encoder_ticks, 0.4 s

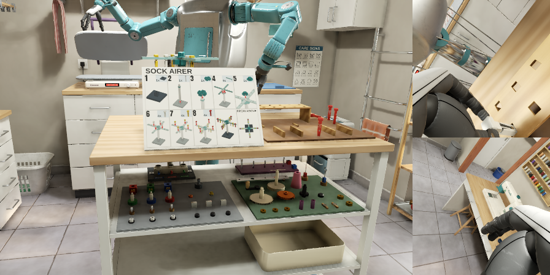R joints 21 68 26 97 70 -100 -3, 389 -552 1311, 0 0 -100, 100 0 0, 96, tips 15 -12 123, 21 106 124, 4 106 125. L joints 81 77 -115 76 131 -78 -152, 301 471 1021, 17 -14 -98, 66 76 1, 7, tips 16 -30 124, 16 -60 125, 7 -45 63. Torso joints 499. Base. Camera 1560 1115 1208, -78 -56 -27, -59 81 2
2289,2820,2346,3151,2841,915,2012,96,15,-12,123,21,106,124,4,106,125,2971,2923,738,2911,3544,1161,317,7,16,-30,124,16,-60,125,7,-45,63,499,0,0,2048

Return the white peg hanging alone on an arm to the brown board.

2288,2820,2347,3151,2841,915,2012,96,15,-12,123,21,106,124,4,106,125,2893,2873,739,2846,3582,1205,259,0,16,-40,121,17,-51,122,7,-45,63,499,0,0,2048
